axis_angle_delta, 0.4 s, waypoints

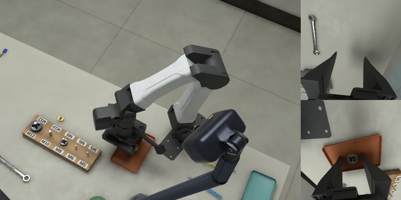R 145 -160 18, 4 0 -100, -15 99 -1, 55. L 398 291 111, 1 -5 -100, -4 100 -5, 75. Camera -219 395 1407, 27 -45 -85, -80 -60 6

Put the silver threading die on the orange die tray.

right position: -0.4 -0.6 4.7; rotation: 0.70 -0.68 -0.23 0.7
